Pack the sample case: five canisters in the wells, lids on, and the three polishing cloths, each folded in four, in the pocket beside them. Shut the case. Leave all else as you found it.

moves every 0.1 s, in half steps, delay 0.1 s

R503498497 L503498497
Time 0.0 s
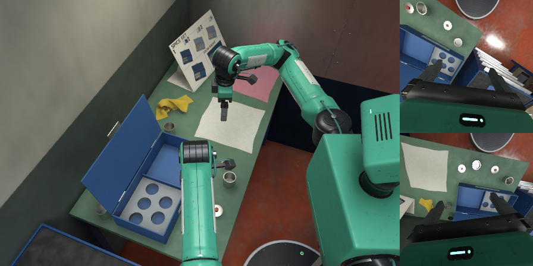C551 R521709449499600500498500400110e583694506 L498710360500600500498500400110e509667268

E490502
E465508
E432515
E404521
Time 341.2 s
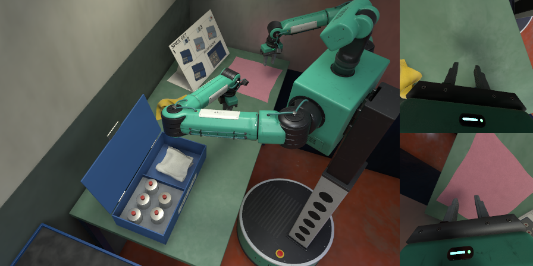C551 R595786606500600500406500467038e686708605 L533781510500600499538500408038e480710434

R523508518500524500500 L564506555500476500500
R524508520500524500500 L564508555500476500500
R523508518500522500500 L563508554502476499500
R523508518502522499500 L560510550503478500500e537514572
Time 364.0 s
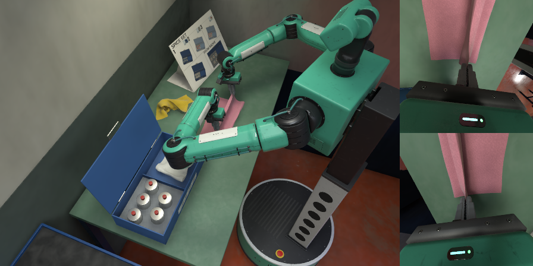C551 R542798557524597491410526535002e615720596 L519798496524597490590474465002e482729413

R472524512496500488500 L474524511495500486500
R475522510496500488500 L474524509495500489500
R477522509496500488500 L477522509495500489500
R480520509495500489500 L480520507496500488500
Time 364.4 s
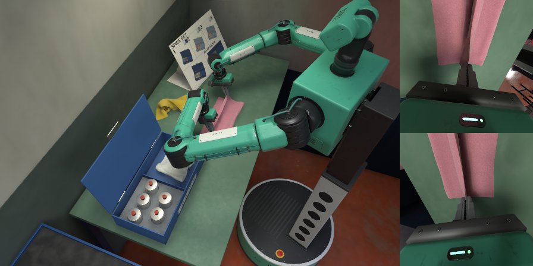C551 R535803559534593487413536534002e606724589 L513803499534593487587464466002e483732415

R481520508496500491500 L483518507496500491500
R485518506497500492500 L487518506497500492500
R487518506500498493500 L489516505497500492500
R487516506500500493500 L488516504497500492500
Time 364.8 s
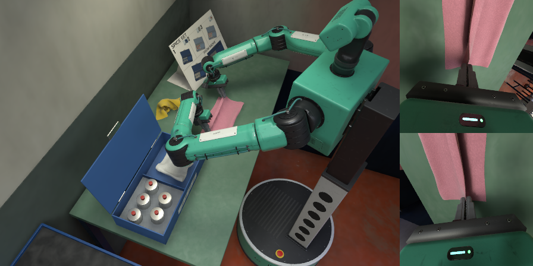C551 R531808561541590484416544533002e598728582 L509808500541590484584456467002e484734419

R489516505497500492500 L488516504498500494500
R491514504497500492500 L489514505498500494500
R493510505 L493510505
R497506502500500497500 L497506502498500497500
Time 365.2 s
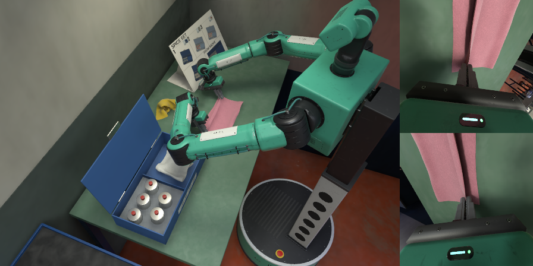C551 R528811562546587482419549532002e592730575 L506811501546587483581451468002e485737421

hold
hold
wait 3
R504498502
hold
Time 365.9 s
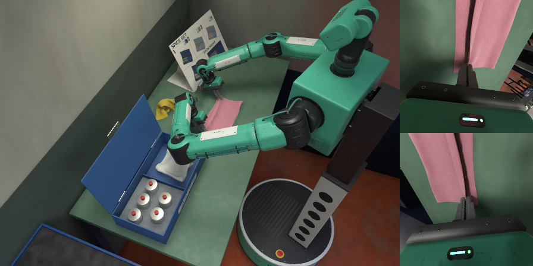C551 R528812562547587483419550532002e590731573 L505812502547587482581450468002e485737423

hold
hold
R503498500498500501520 L503500498500500500520
hold
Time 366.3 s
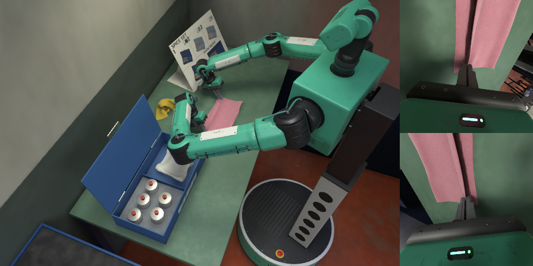C551 R528812562547587482419550532002e590731573 L505812502547587482581450468002e485737423

hold
R504496499
hold
hold
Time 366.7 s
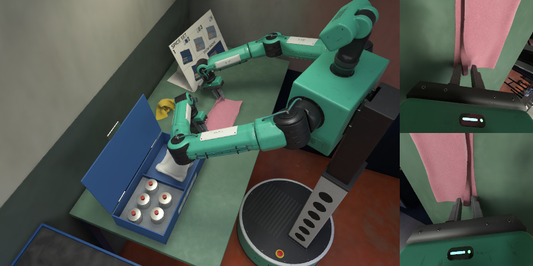C551 R528812563546587482419550531022e591731574 L505812501547586482580450468022e485737422

R502498499 L501498502
hold
hold
R503496500 L502498499
R501496502501500502500 L500498500501500504500
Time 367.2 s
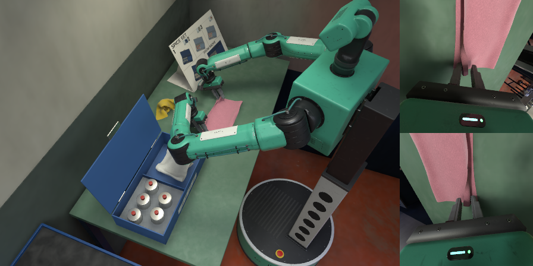C551 R528812563546587482419550531022e590731574 L505812502547586482580450468022e485737423

R498498501503500505500 L498498501503500508500
R497502502506500513500 L495500503505500514500
R491504504509500523500 L491502504509500523500
R487502506511500529500 L487504506512500528500
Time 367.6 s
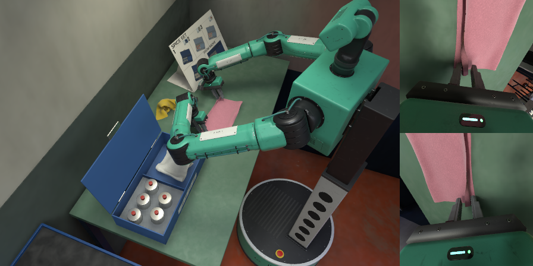C551 R526812563541590485416543533022e592730575 L504812502540590484584457467022e485736422

R485502506511500529500 L483504507512500528500
R483502507509500526500 L480502509510500525500
R479502508507500520500 L477502509507500520500
R475500510506500515500 L475500510506500515500e496488508
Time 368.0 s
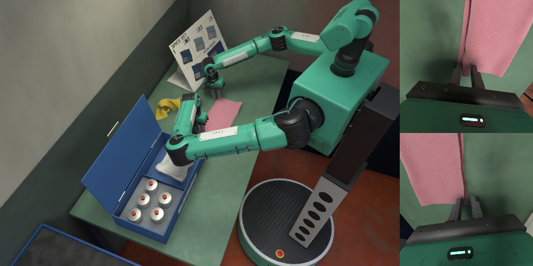C551 R522813565522597492409523535022e598728582 L499813504521597492591477464022e484734419

R474496511506500515500 L474496511506500515500
R479484508506500515500 L479482508506500515500
R489464505505500514500 L488464504505500514500
R495446503505500514500 L496446501505500514500
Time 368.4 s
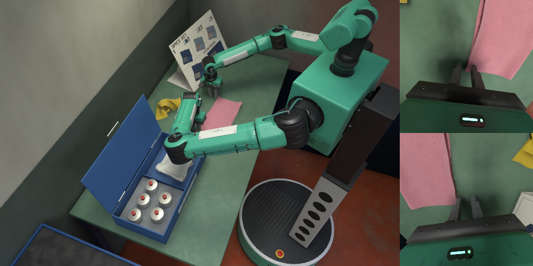C551 R517811567511599496407512536022e599727583 L494811506510599496593489464022e483731419

R500436500505500514500 L500436503505498514500
R502440499504500512500 L501440502504500512500
R500454500503500508500 L500452500503500508500
R500472500501500504500 L502470499501500504500
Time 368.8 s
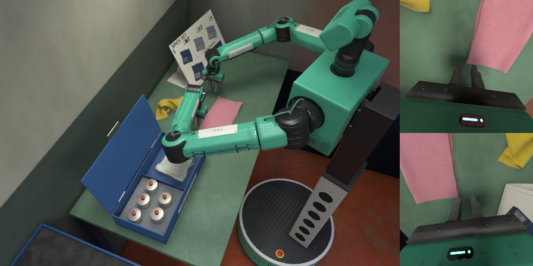C551 R516799567501600500407501536022e603720589 L493799506501600500593499464022e481725416

R502488499
hold
hold
hold
hold
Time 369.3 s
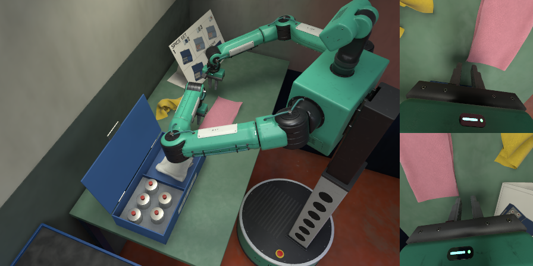C551 R516796567500600500407500536022e604718590 L493796506500600500593500464022e480724416

L503498500
hold
L503498500
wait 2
R505498497501496502520 L504498499500496500520
R507498490501490502500 L504498499500492500500
R513498484500484500500 L504498499501484502500
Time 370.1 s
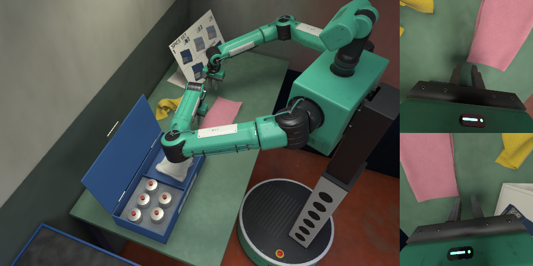C551 R516796567500600500406500534034e605718590 L493796506500600500594500466034e481724416

R517498476500478500500 L502500499501476502500
R520498469500472500500 L502500499500470500500
R522498462500468500500 L504498499500466500500
R524498461500468500500 L504498499500466500500
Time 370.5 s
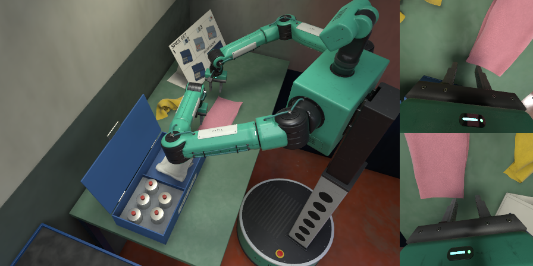C551 R519796562500600500402500519042e606718591 L493797506500600500598500481042e481725416

R525498460500466500500 L504500499500464500500
R525498463499466498500 L504500499500464500500
R525498463499466498500 L504500499500464500500
R524498461500466500500 L504500499500466500500
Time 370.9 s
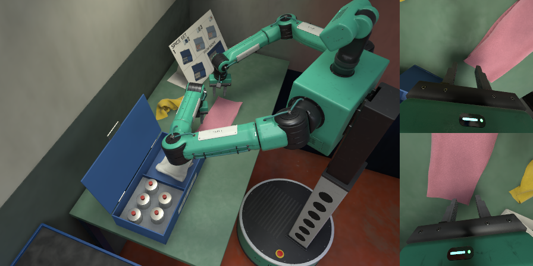C551 R524796552500600500400500491042e606718592 L494797506500600500599500512042e481726415

R524498461500466500500 L503500500501466502500
R524498461499466498500 L504500499501464502500
R524498461499466498500 L504500499500464500500
R524498461498464501500 L504500499499464498500
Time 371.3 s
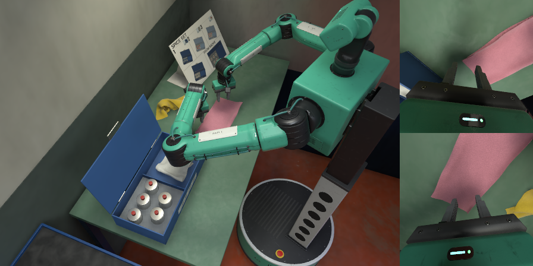C551 R528796545500600501405500468042e606717592 L494797506500600501594500534042e482728415

R524498461498466501500 L504500499499466498500e501502504
R524500461500466500500 L506502498500466500500
R523500459500466500500 L506502498500464500500
R518500456500468500500 L505502497500464500500
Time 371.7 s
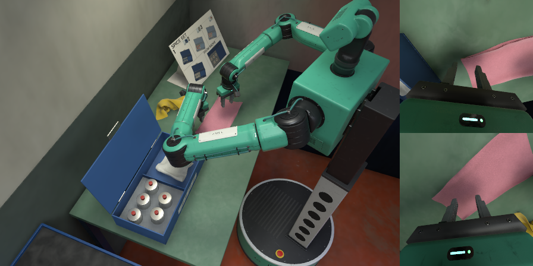C551 R534797535500600500419500441042e606717591 L495798506501600500579499561042e482729415

R509502454500470500500 L503502498500466500500
R500504448500472500500 L503502498500466500500
R492506444502474499500 L504502499499464498500
R487508440502474499500 L504502499499464498500
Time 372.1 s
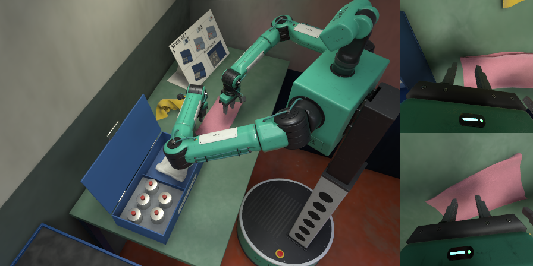C551 R534797525500600501434500425042e601717588 L495799505501600500560499580042e483731414

R486508439500474500500 L506502498500468500500
R484508440501476502500 L506504498502474499500
R484506440501476502500 L506506498502480499500
R484506440500476500500 L504508499500486500500
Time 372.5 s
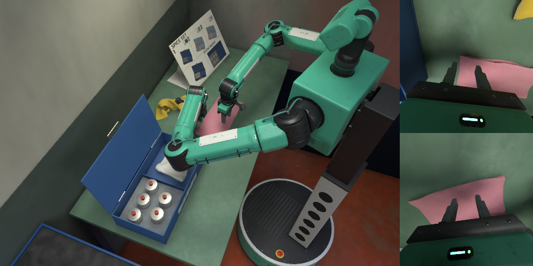C551 R531800512500600502449502414042e592719580 L496800505503600501540498591042e483733413

R485508444500480500500 L504508499500494500500
R486512453501484502500 L506510498502498499500
R488512462503488500500 L506512498
R490512468 L507510500503500500500
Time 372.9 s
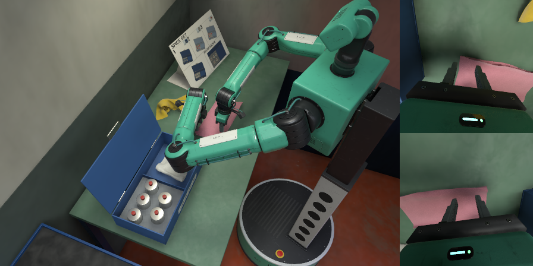C551 R527802500499600503462502407042e584721571 L496803505503600502536497593042e484734413

R489514474503498500500 L507510500
R491514480 L504510499
R493510483 L504508499
R495506489500500500500 L504504499
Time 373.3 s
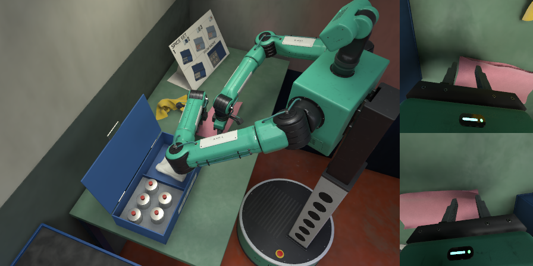C551 R524805495500600505464504407042e580723564 L497805505503600503536496593042e485736412

R498504494 L504502499
L503500500502500499500
L503498500
hold
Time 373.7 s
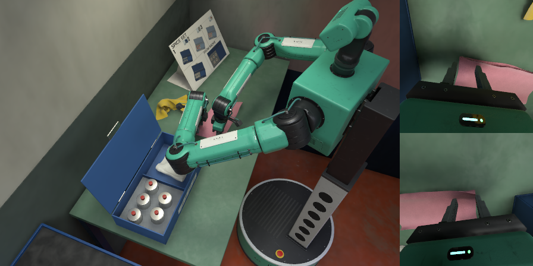C551 R524806493500600505464504407042e579724562 L497806505503600504536495593042e485736412

hold
R500504497 L502504499
R499512496 L500512497
R498520494 L499520496
R495524493 L499524496
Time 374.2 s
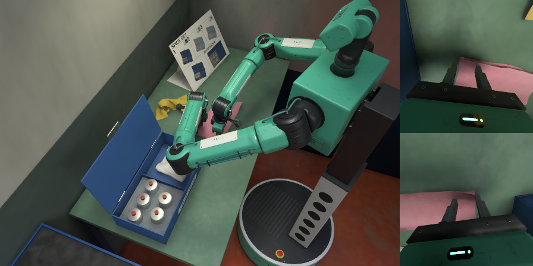C551 R523808493500600504464504407042e578725561 L497807504503600504536495593042e485737412

R497522495 L500522497
R499518498 L502518499
R502514499 L502514499
R502510499 L502510499
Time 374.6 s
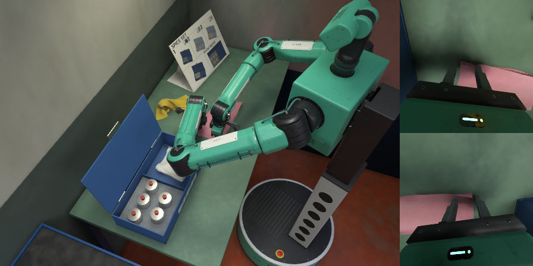C551 R522813492500600505464504407042e578728559 L496813504503600504536495593042e486739411

R502508499 L503508500e497496507
R503508500 L503508500e499498508
R503508500 L503506500
R503510500 L503508500
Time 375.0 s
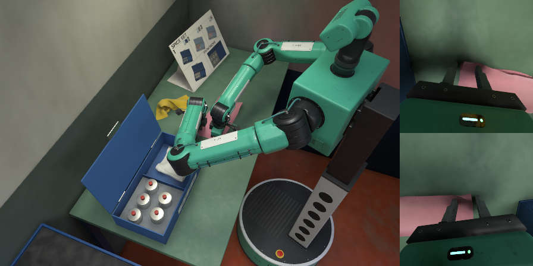C551 R522814492500600505464504407042e578729558 L496815504503600504536495593042e486739412

hold
hold
hold
R504508502502500499496 L503508500502500499496
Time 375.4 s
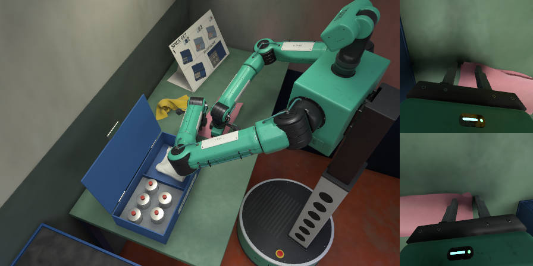C551 R522815492500600504464504407042e578729558 L496815504503600503536496593042e486739412

L502508503
R505508507503500500496 L505508507502502499494
R506508508503500500500 L506508508
R505508511503500498494 L506508508502500499495
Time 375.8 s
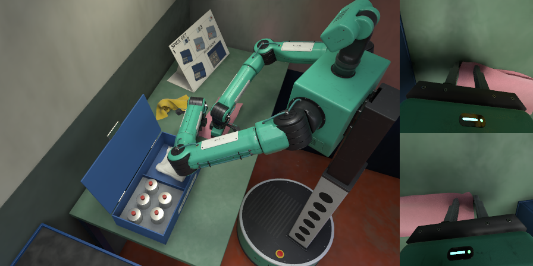C551 R522815491499600504464503407035e578729558 L496815503503600503536496593034e486739412

R506508513 L507508510
R506508513504500499495 L506508508502500499495
R508508514 L506508508
R508508514504500499494 L506508505502502499496
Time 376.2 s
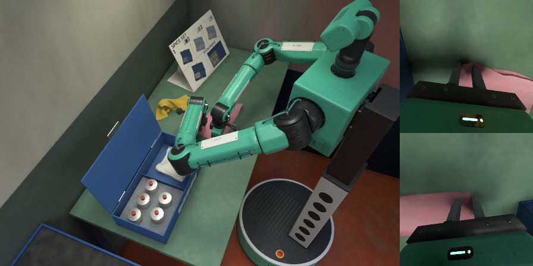C551 R522815492500600505464504407027e578729558 L497815505503600504536496593025e486739413

R508508514 L507508507
R506508513502500499495 L506508505502500499496
R508508514 L506508508
R507508510503500500494 L505508507502500499495
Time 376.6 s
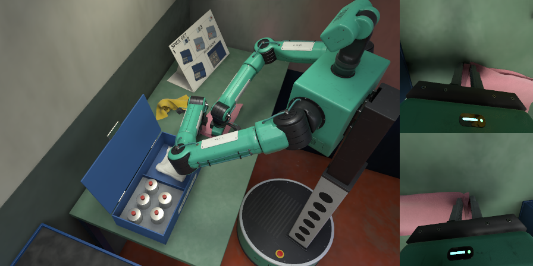C551 R522815493500600505464505407019e578729559 L497815506503600505536494593018e486739414

R506508508504500499500 L505508507
R506510508503500498493 L504508502500500500494
R507508510 L505508504
R506510513500500500495 L505508507500500500500
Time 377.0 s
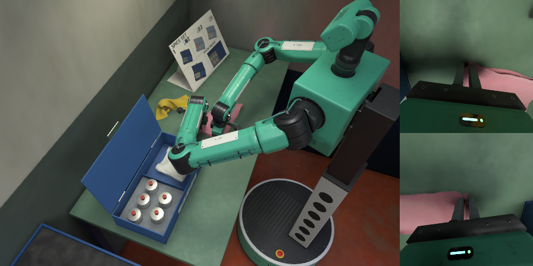C551 R523815494501600507464507407012e578728559 L498815507503600506536494593012e486740414

R505510511 L506508508
R507510510502500499500 L505508507502500499495
R506510508
R505510507500500500496 L503508500
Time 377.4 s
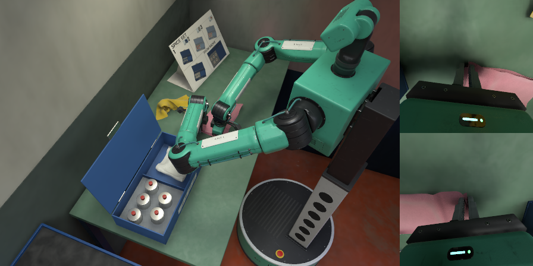C551 R523815495501600507464507407010e579728560 L498815508504600506536493593011e486740415

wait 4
R505508504 L503506500
hold
hold
L503504500
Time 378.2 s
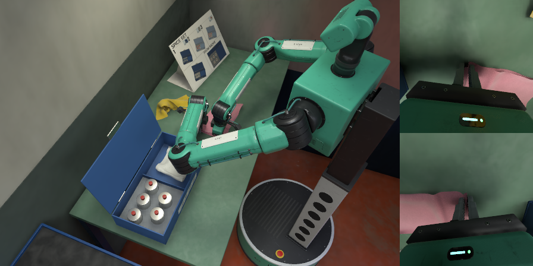C551 R523814496501600507464507407009e579728560 L498815508504600506536493593011e486740415

R505506504
hold
R505506504502500499496
hold
R504508502
hold
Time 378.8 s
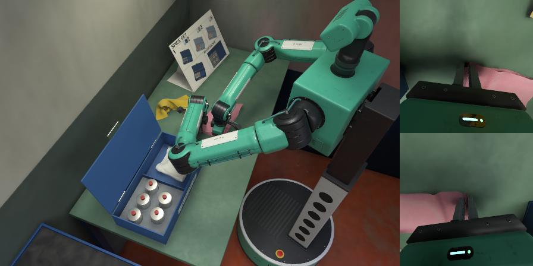C551 R523814496501600508464508407008e579728560 L498815508504600506536493593011e486740415

R504506502498502501497
hold
R504506502500500500500
hold
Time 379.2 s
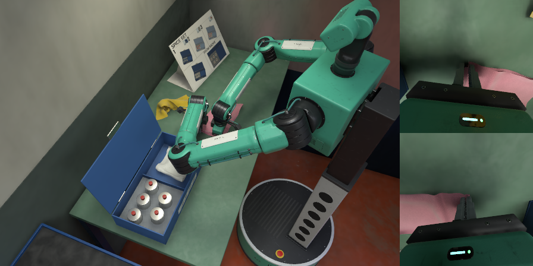C551 R523815496501600507464507407002e579728560 L498815508504600506536493593011e486740415

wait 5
R504502502 L504500502
R505496504 L505494504
R505488507 L505486507
R506480508 L506478508498500501500
R510474510497500500500 L508472511
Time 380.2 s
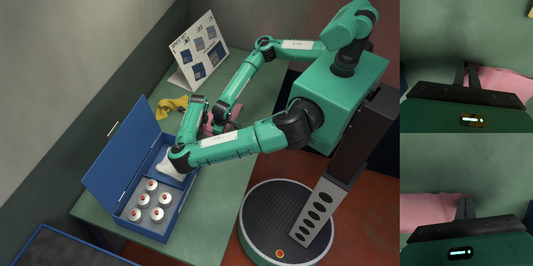C551 R524814497501600508464507407002e579727561 L498814509504600506536493593011e486740415

R512468516496500501500 L509468516497500502500
R511466522497500502500 L508466521494500502500
R511464522494500502500 L509466523494500502500
R512464521494500502500 L511464522495500503500
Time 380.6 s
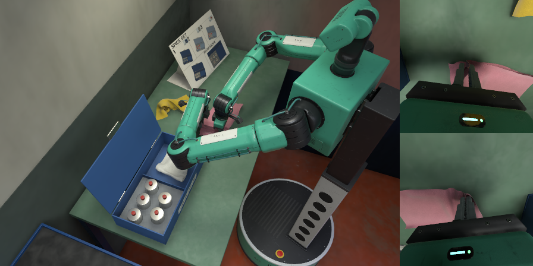C551 R525807500500600505464505407002e581723567 L500807512503600504536495593011e485738419

R512466521496500501500 L509464520495500503500
R510472515496500501500 L510472517
R508480511 L506480513498500501500
L505490507
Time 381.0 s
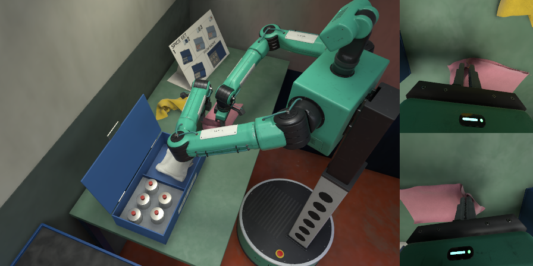C551 R527801504499600502464501407002e585719573 L501801516502600501537499593011e485735425

hold
R503498500
R503498500
hold
R503502498 L500502497
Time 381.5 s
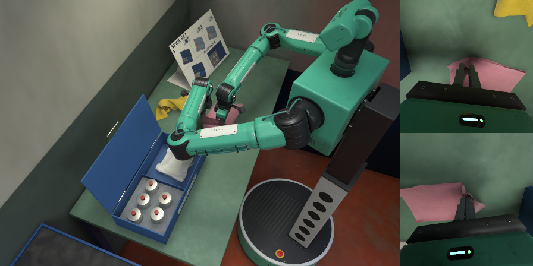C551 R527799505499600501464501407002e586719574 L502799517502600500537499593011e485735427

R501508494 L500508493
R499514488 L497514490502500499500
R497520482503500500500 L496520483
R496524481504500499500 L493524480503500500500
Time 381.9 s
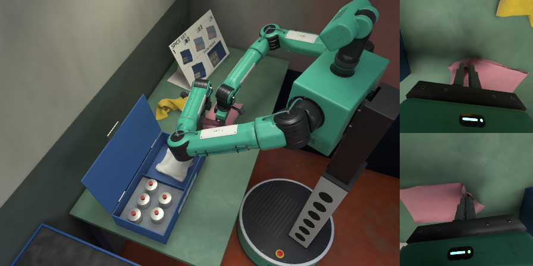C551 R527801504499600501464501407002e585720573 L501801516502600500537499593011e485736425

R496524481504500499500 L493526480504500499500
R496524481503500498500 L496526481504500499500
R494524482 L496526481504500499500
R496522483503500500500 L496522483
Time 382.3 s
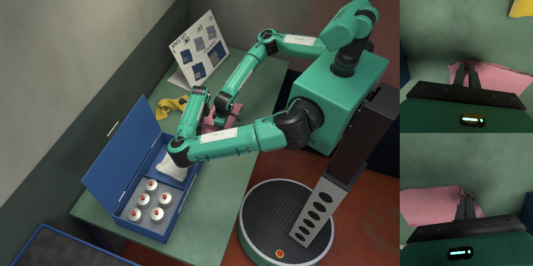C551 R525807500500600504464504407002e582723567 L500807512503600503537496593011e485738419

R498520487 L496520488
R500516490 L497518490
R501514492500500500500 L499514491
R501510494 L500510493498498501500
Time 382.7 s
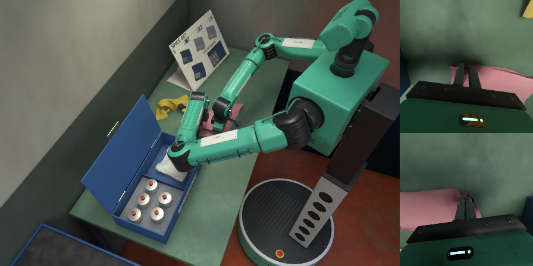C551 R524811497500600506464505407002e580726563 L498812509503600504537495593011e486739416

R501508494 L501508494
L502504499
hold
R503500500
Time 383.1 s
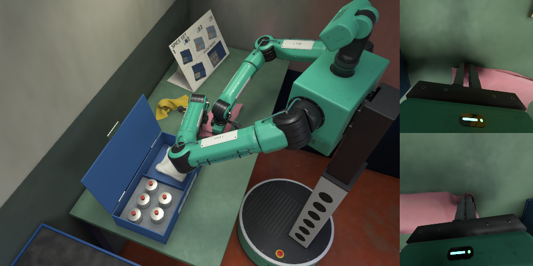C551 R523813496500600506464506407002e579727561 L498814508503600503536496593011e486740416

hold
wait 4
L500498500
hold
hold
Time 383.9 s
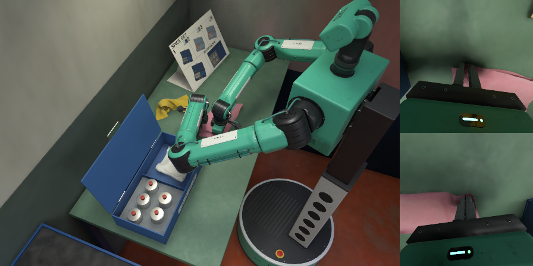C551 R523814496500600506464505407002e579727561 L498814508503600503536496593011e486740416

L503498500500500500515
L499498496500500500511
L499496491500500500514
L499496488
